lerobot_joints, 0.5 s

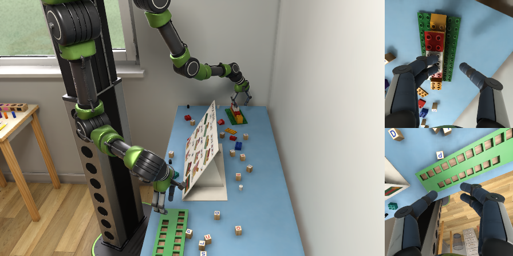R joints 23 -12 110 39 -111 77, 357 -269 906, 0 1 -100, 0 -100 -1, 43, tips 0 -31 145, 12 30 147, -12 30 147. L joints 66 20 57 29 -46 132, 335 703 819, -1 0 -100, 84 53 -1, 40, tips 0 29 145, 12 -28 145, -12 -28 145. Torso joints 752. Base. Camera 783 -926 1693, -37 77 -53, 91 41 -3
{"right_j1.pos": 23.0, "right_j2.pos": -12.4, "right_j3.pos": 110.3, "right_j4.pos": 39.4, "right_j5.pos": -110.7, "right_j6.pos": 76.9, "right_grip.pos": 34, "right_thumb_x.pos": 0.0, "right_thumb_y.pos": -30.8, "right_thumb_z.pos": 145.5, "right_index_x.pos": 11.5, "right_index_y.pos": 29.6, "right_index_z.pos": 146.8, "right_middle_x.pos": -11.5, "right_middle_y.pos": 29.6, "right_middle_z.pos": 146.7, "left_j1.pos": 66.1, "left_j2.pos": 20.0, "left_j3.pos": 57.0, "left_j4.pos": 29.1, "left_j5.pos": -46.3, "left_j6.pos": 131.6, "left_grip.pos": 32, "left_thumb_x.pos": 0.0, "left_thumb_y.pos": 29.4, "left_thumb_z.pos": 145.2, "left_index_x.pos": 11.5, "left_index_y.pos": -28.1, "left_index_z.pos": 145.4, "left_middle_x.pos": -11.5, "left_middle_y.pos": -28.0, "left_middle_z.pos": 145.4, "t1.pos": 752.2, "forward.pos": 0.0, "left.pos": 0.0, "turn_left.pos": 0.0}

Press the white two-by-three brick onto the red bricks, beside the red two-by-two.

{"right_j1.pos": 23.1, "right_j2.pos": -12.4, "right_j3.pos": 110.5, "right_j4.pos": 39.5, "right_j5.pos": -110.9, "right_j6.pos": 77.0, "right_grip.pos": 35, "right_thumb_x.pos": 0.0, "right_thumb_y.pos": -31.1, "right_thumb_z.pos": 145.5, "right_index_x.pos": 11.5, "right_index_y.pos": 30.5, "right_index_z.pos": 147.0, "right_middle_x.pos": -11.5, "right_middle_y.pos": 30.5, "right_middle_z.pos": 147.0, "left_j1.pos": 66.4, "left_j2.pos": 18.0, "left_j3.pos": 61.3, "left_j4.pos": 29.1, "left_j5.pos": -48.2, "left_j6.pos": 132.2, "left_grip.pos": 33, "left_thumb_x.pos": 0.0, "left_thumb_y.pos": 29.0, "left_thumb_z.pos": 145.2, "left_index_x.pos": 11.5, "left_index_y.pos": -29.0, "left_index_z.pos": 147.5, "left_middle_x.pos": -11.5, "left_middle_y.pos": -29.5, "left_middle_z.pos": 147.0, "t1.pos": 751.4, "forward.pos": 0.0, "left.pos": 0.1, "turn_left.pos": 0.0}
